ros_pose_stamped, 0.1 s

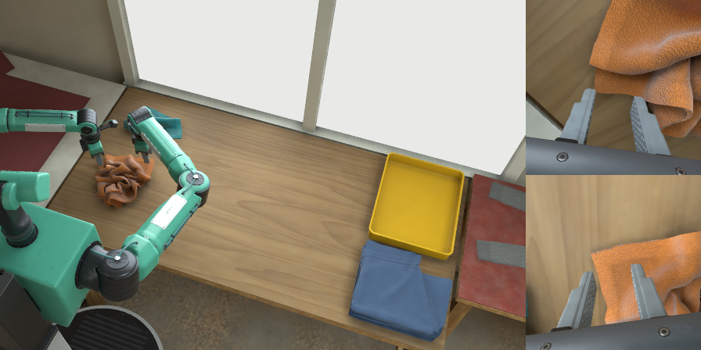R 682 4 53, -1 0 -100, -98 -21 1, 36. L 603 173 55, 0 0 -100, -72 -69 0, 36. Base. Camera -461 -802 1780, 57 17 -81, 33 -94 3
right_pose: {position: {x: 0.6818, y: 0.0038, z: 0.0535}, orientation: {x: 0.778, y: -0.628, z: -0.003, w: 0.004}}
right_gripper: {position: 0.0360}
left_pose: {position: {x: 0.6027, y: 0.1730, z: 0.0551}, orientation: {x: -0.920, y: 0.393, z: 0.002, w: 0.002}}
left_gripper: {position: 0.0364}
base: {forward: 0.0000, left: 0.0000, turn_left: 0.000}

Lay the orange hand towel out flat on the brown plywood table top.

right_pose: {position: {x: 0.6815, y: 0.0041, z: 0.0497}, orientation: {x: 0.778, y: -0.628, z: -0.003, w: 0.004}}
left_pose: {position: {x: 0.6028, y: 0.1734, z: 0.0518}, orientation: {x: -0.920, y: 0.393, z: 0.002, w: 0.002}}
base: {forward: -0.0001, left: 0.0001, turn_left: 0.000}
